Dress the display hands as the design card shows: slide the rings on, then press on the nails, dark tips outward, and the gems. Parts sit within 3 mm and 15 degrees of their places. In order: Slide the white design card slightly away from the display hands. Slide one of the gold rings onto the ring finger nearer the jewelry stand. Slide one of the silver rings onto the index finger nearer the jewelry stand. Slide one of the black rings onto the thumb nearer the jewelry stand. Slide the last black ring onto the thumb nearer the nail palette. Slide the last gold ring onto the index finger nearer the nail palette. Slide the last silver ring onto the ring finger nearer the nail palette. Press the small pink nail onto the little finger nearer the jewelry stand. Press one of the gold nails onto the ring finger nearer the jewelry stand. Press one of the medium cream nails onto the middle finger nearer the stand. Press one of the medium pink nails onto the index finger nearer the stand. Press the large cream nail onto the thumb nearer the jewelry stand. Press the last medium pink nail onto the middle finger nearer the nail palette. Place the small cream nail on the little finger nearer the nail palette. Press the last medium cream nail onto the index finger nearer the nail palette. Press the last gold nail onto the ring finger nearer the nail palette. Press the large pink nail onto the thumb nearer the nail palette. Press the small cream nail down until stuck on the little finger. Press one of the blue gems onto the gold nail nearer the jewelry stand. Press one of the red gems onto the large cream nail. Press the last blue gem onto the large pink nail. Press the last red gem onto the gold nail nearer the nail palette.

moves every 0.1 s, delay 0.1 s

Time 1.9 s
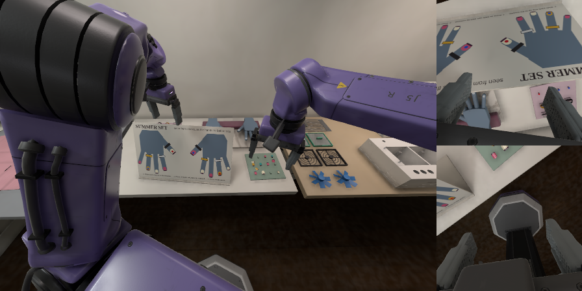C547 R536586316500600500592500460094e591528253 L450585363500600500408500540094e469512283

hold
R500498500 L500498500
R500492500e500492500 L500492500e500492500
R500483500e500483500 L500483500e500483500
R500474500e500475500 L500474500e500475500
R500468499e499472499 L500468499e499472499
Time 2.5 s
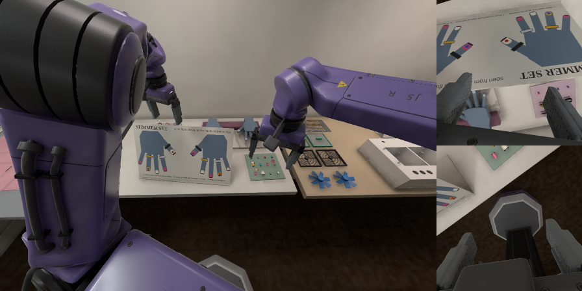C547 R536586316500600500592500460094e591528252 L450585363500600500408500540094e469512283

R500468499e499472499 L500468499e499473499
R500471500e499473499 L500471500e499473499
R500475500e500474500 L500475500e500474500
R500475501e500474500 L500475500e500474500
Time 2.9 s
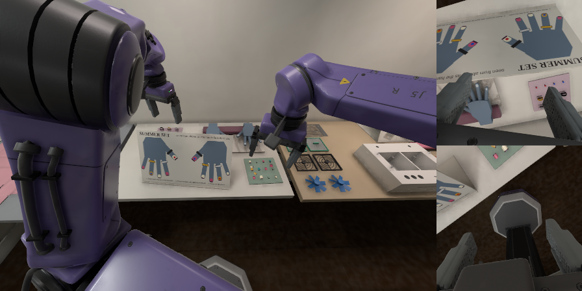C547 R536584316500600500592500460094e591527252 L450583363500600500408500540094e469512283

R500475500e500474500 L500475500e500474500
R500474500e500474500 L500474500e500474500
R500474499e501474500 L500474500e500474500
R500478500e501475501 L500478500e501475501
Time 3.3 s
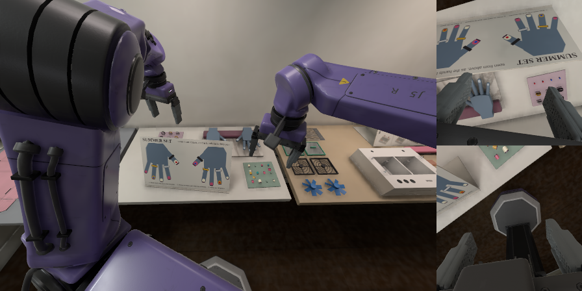C547 R536584316500600500592500460094e591527252 L450583363500600500408500540094e469512283

R500485500e502481501 L500485500e502479502
L500493500
hold
hold
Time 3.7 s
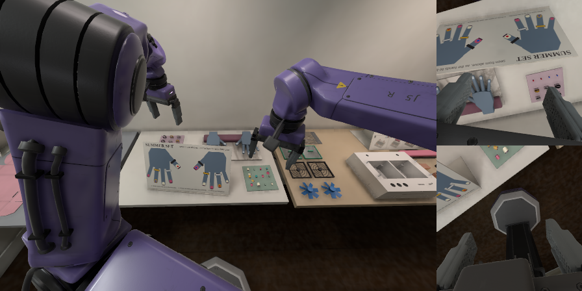C547 R536586316500600500592500460094e592528253 L450585363500600500408500540094e469512283

hold
hold
hold
B507500503
B519500510
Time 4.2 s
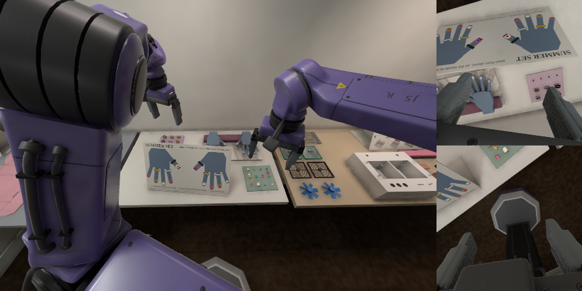C547 R536586316500600500592500460094e592528253 L450585363500600500408500540094e469512283

B535501518
B548501525
L501503507 B559502529
B565502531
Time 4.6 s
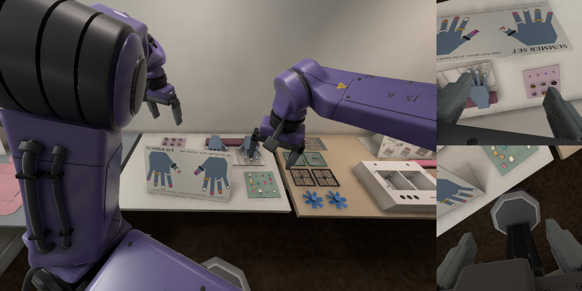C547 R536586316500600501592500460094e592528255 L450585363500600501408500540094e469512285

B566502533
B561502530
B553501527
B542501521
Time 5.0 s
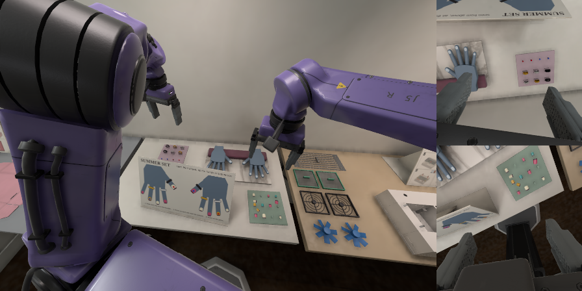C547 R536586315500600500592500460094e591528252 L450585363500600500408500540094e469512282

B529500514
L500498496
hold
hold
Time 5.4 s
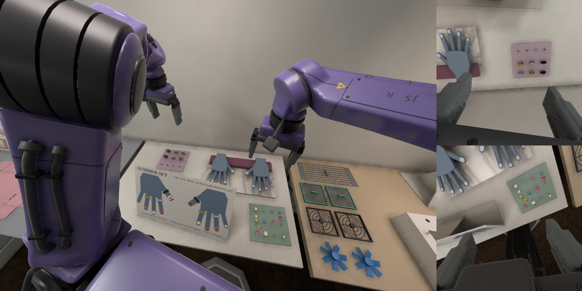C547 R536587315500600499592500460094e591528251 L450586363500600499408500540094e469512281

hold
hold
hold
L503504500498504499500
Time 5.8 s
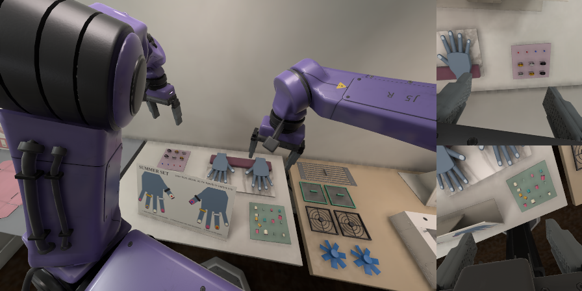C547 R536586316500600500592500460094e592528254 L450585363500600500408500540094e469512284

L504506492497510498500
L508512482494521495500
L512518475491530494460
L516524472487536493460
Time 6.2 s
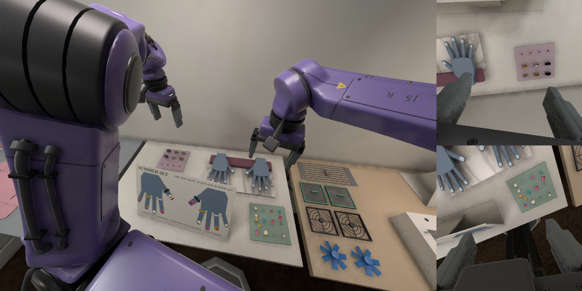C547 R536586316500600500592500460094e591528253 L452587361502600497413503549094e468511283

L518526471485537494464e492500506
L519526470485537496500
L518526468485537498500
L518525468485537500500
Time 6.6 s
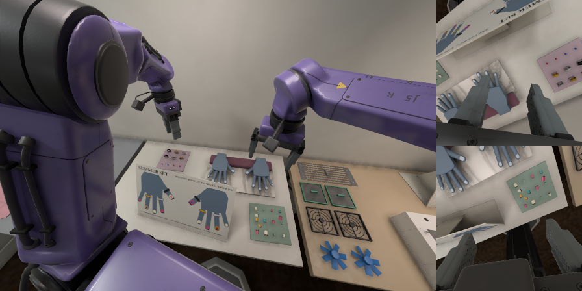C547 R536586316500600500592500460094e592528253 L458595351504598479442519579050e464511284

L518526468485537501500
L518526469485536503500e517508506
L518527470485536504500e520509505
L516526472486535507500e515508506
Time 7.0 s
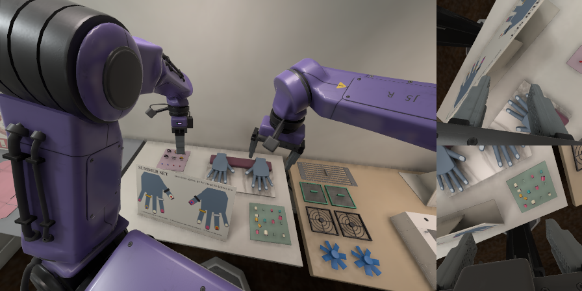C547 R536586316500600500592500460094e592528253 L464604340490593463481534592050e467513287

L515523475488534507500e506507508
L510518482491527506500e499505509
L506513488494519504500e500504507
L502507495497510503500e500502505
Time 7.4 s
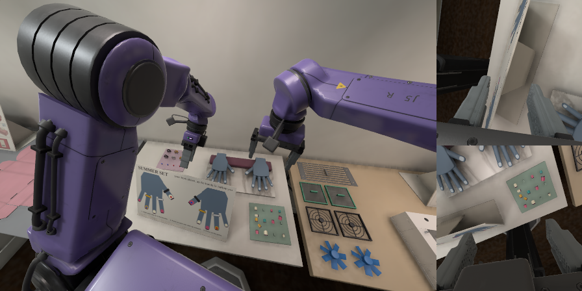C547 R536586316500600500592500460094e591528253 L469613331467585458514548586050e470515289

Le501501502
hold
hold
hold
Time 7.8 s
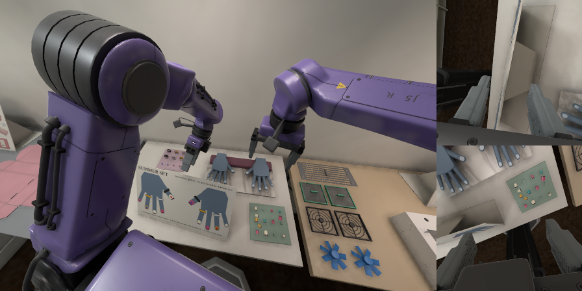C547 R536586316500600500592500460094e591528253 L470615330461582459520551583050e471516290

L498503497
L496508495
L494512493
L493515492
L490518489
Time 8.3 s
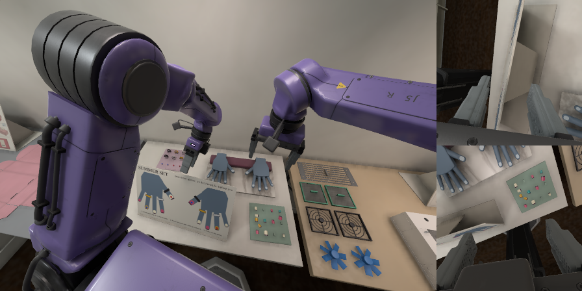C547 R536586316500600500592500460094e592528253 L469617328461583459520551584050e471516291

L489521487
L488522486
L490520488
L492515491
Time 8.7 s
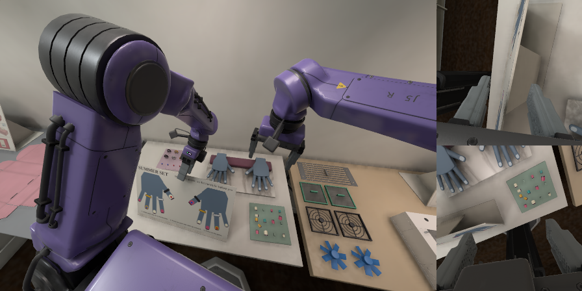C547 R536586316500600500592500460094e591528253 L465624324461582459520551584050e471517292

L495510494
L497505496
L499502498
hold
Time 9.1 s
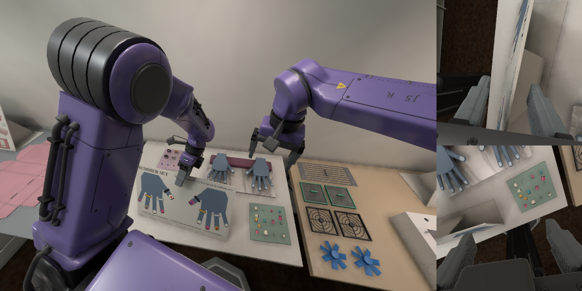C547 R536586316500600500592500460094e591528253 L463628322461582459520551584050e471517293

hold
L500500500500500500460
L500500500500500500460
L500500500500500500460
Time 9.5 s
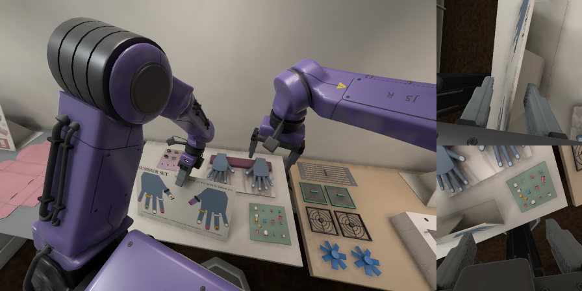C547 R536586316500600500592500460094e591528253 L463628322461583459520551584026e471517293

hold
hold
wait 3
L500496500
L498493498
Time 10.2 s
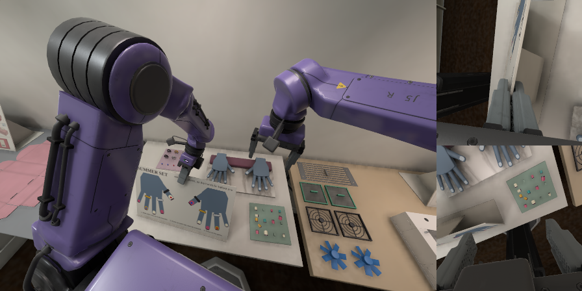C547 R536586316500600500592500460094e591528253 L463628322461583459520551584007e471517293

L488492487
L479495476e493488483
L480500477e495492487
L488504486e500498496
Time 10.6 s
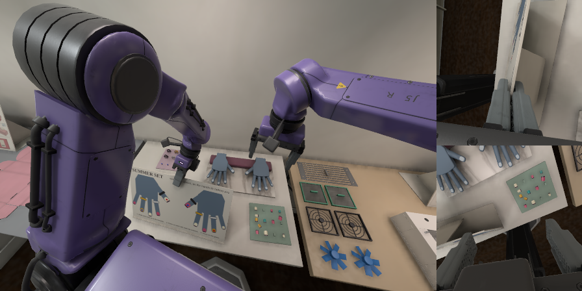C547 R536586316500600500592500460094e591528253 L458626317461583460520551584007e469515289

L497505496
L500505500
hold
hold
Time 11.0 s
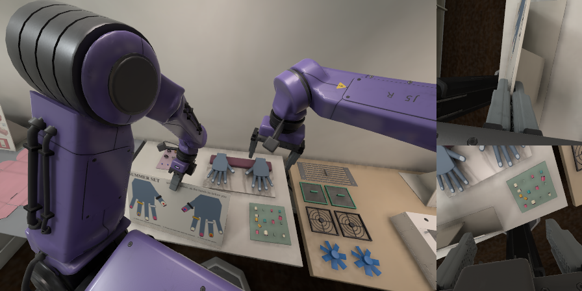C547 R536586316500600500592500460094e591528253 L457628315461583459520551584007e469514289

hold
hold
hold
L500500500500500500533
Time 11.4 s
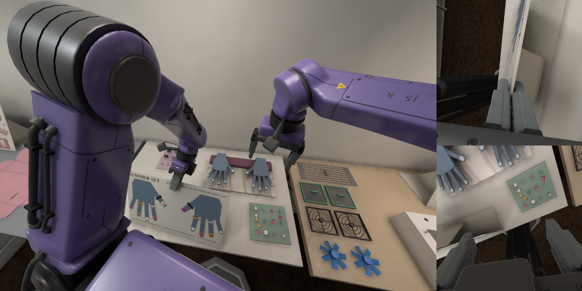C547 R536586316500600500592500460094e592528253 L457628315461583459520551584007e469515289

hold
L500500500
hold
L502494503
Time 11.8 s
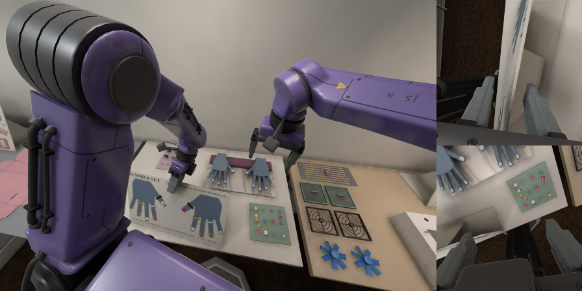C547 R536586316500600500592500460094e592528253 L457628315462583459520551584040e469515289

L507483507
L512469513
L517457517
L516459516
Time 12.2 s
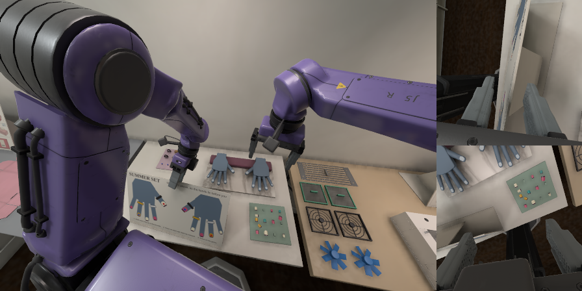C547 R536586316500600500592500460094e592528253 L459622318462583459520551584040e468513287

L511473510
hold
hold
hold
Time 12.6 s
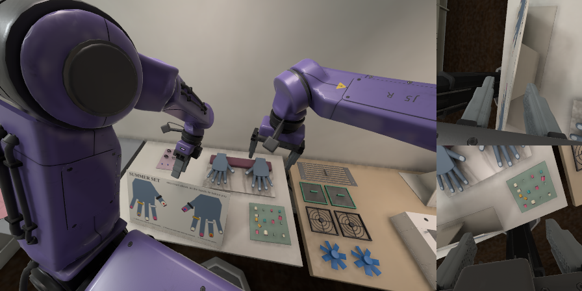C547 R536586316500600500592500460094e591528253 L463613321461583459520551584040e466511283

L500500500
R504498499 L498501503
R511495497 L494504509501500499500
R525490494 L486509520503500497500
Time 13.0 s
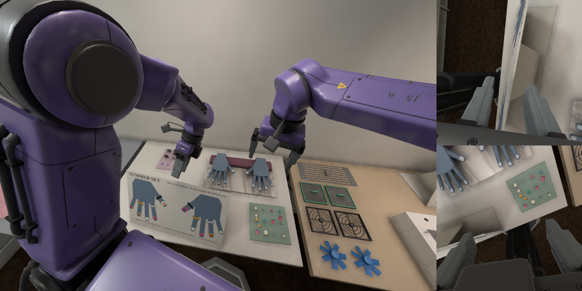C547 R536586316500600500592500460094e592528253 L462613322462583459520551584040e467511284

R542483491 L477515534506499494500e488505520
R554478489500500500466 L469520545508498492540
R558476488 L465523551509498491540
R550479489499500500500 L463524554510498491540
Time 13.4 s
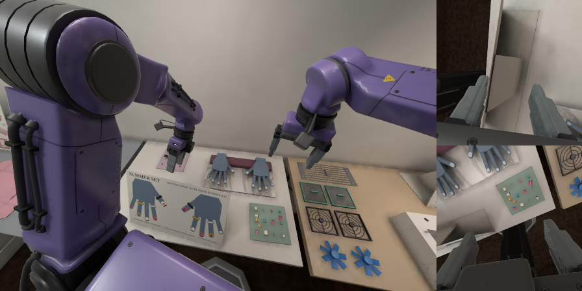C547 R550580313500600501592501460073e598527245 L455618333468588464522544587070e463513290

R537484492 L462524555511498491500
R522490495 L461524555511497492500
L461525555511497492500
L462525555511497492500
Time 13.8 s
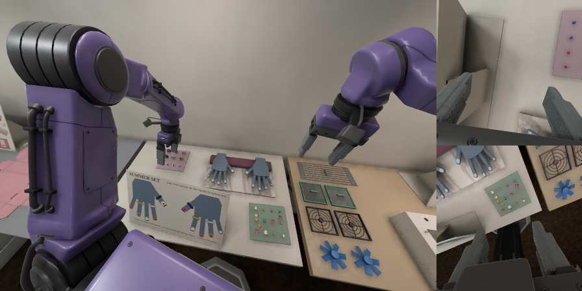C547 R563575310499600500592501460060e604527237 L442626352479594473523531592094e452518302

L462525555511497492500
L462524555511497492500
R500500500 L462524555512497492500
L464523553512496492500
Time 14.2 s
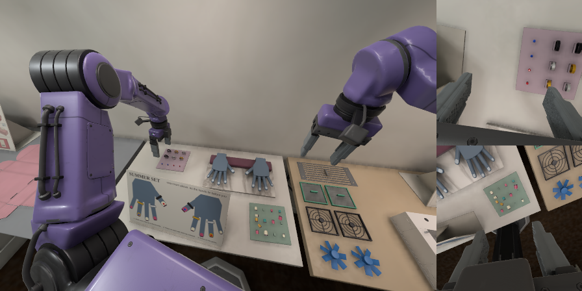C547 R563575310500600500592500460060e604527237 L429635371489598484522518596094e440527313

L466522550512496492500
L472518541510496494500
L480512530508497495500
L489507518506498497500
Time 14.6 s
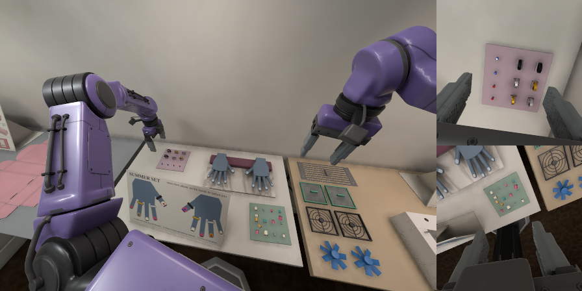C547 R563575310500600500592500460060e604527237 L418642387498600496519505598094e429539319

hold
hold
hold
hold
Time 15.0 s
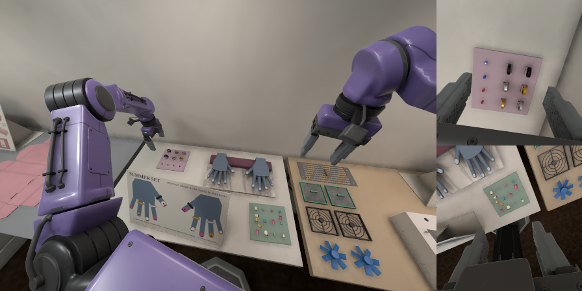C547 R563575310500600500592500460060e604527237 L416644390500600500518501598094e426542321

hold
L505504500
L512509498e510501503
L525518496
L535527495500499500460
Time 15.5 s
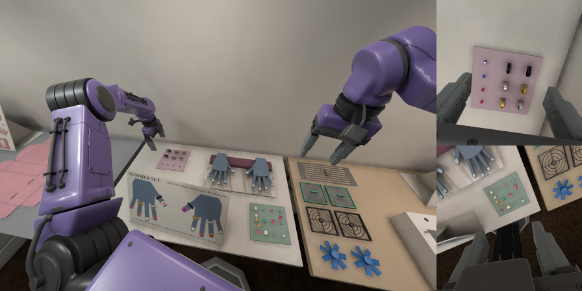C547 R563575310500600500592500460060e604527237 L417645390500600500518500598094e427543321

L544533494500499500460
L546536493500499500460
L545534493500499500500
L540531494
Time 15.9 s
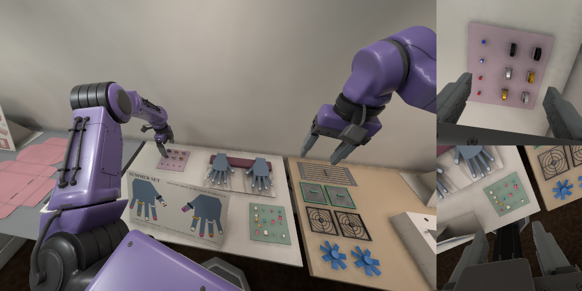C547 R563575310500600500592500460060e604527237 L430655388500600500517501599094e435546324

L531523495500499500460
L521516497501499499460
L511508498
hold
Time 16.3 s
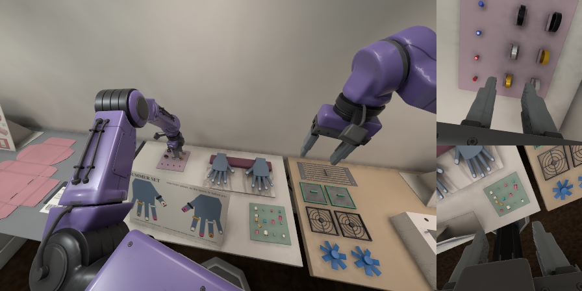C547 R563575310500600500592500460060e604527237 L442664386499600500516500599020e442550327

L501500500500500500500
hold
hold
L499504500
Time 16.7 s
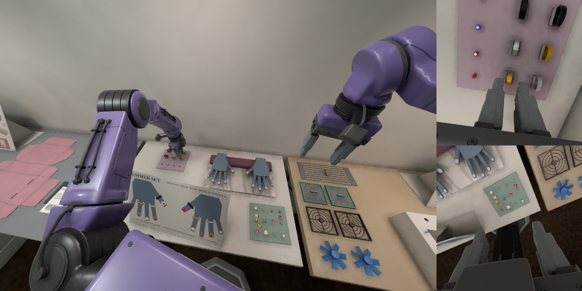C547 R563575310500600500592500460060e604527237 L443665386500600500515500599018e442550327

L499508500500499500500
L499512499
L500512500
L500511500
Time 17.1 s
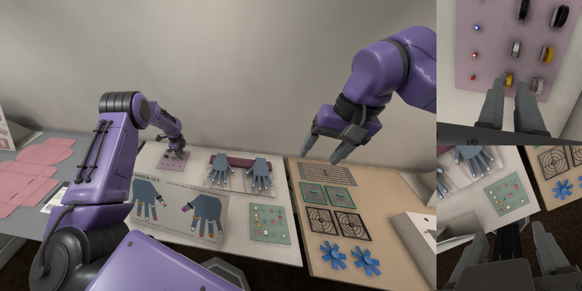C547 R563575310500600500592500460060e604527237 L443667386500600500515500599018e442552327

L500508500
hold
hold
L500500500
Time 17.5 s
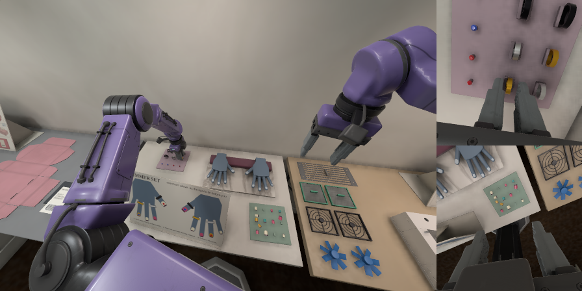C547 R563575310500600500592500460060e604527237 L443670386500600500514500599018e442554328

L500500500500500500482
hold
hold
hold
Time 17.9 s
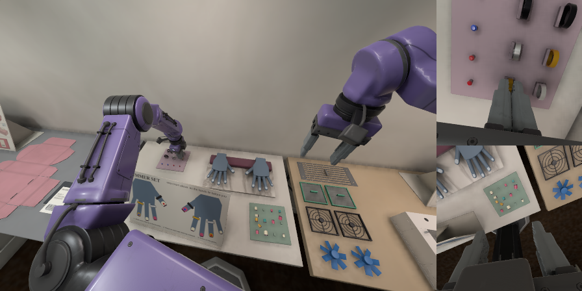C547 R563575310500600500592500460060e604527237 L443670386500600500514500599005e442554328

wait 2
L500492500
L500484500
L501475499
L503471496500501500500
L512463487499502500500
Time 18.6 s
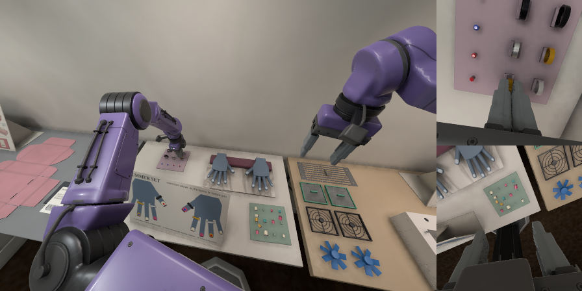C547 R563575310500600499592500460060e604527237 L443666386500600500514500599005e442551327

L522458476499503500500
L534463463499504500500e520455475
L541475454500504500500
L547488449500504500500
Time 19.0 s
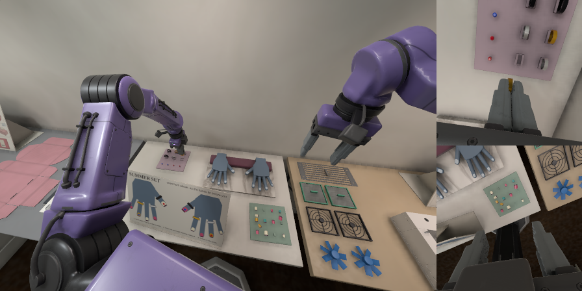C547 R563575310500600499592500460060e604527237 L449653379500600500517500598005e445538321

L549496447499504500500
L549500447499504500500
L548501447499504500500
L548501447499504500500
